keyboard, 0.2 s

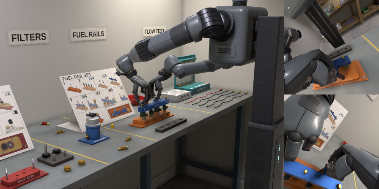R 76 423 1901, 0 100 -1, -70 0 71, 18, tips 16 29 124, 25 64 124, 6 62 125, -13 42 57. L -3 422 1797, 0 100 1, -95 0 32, 18, tips 17 -29 123, 25 -64 125, 6 -63 125, -13 -42 57. Base. Camera 544, 0 21 98, 100 0 0

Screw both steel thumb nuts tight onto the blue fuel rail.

R> r1 e22 x15 thumb 0 -2 1 middle 0 1 1 L> a1 w1 e23 x15 thumb -1 1 0 index 0 -1 0
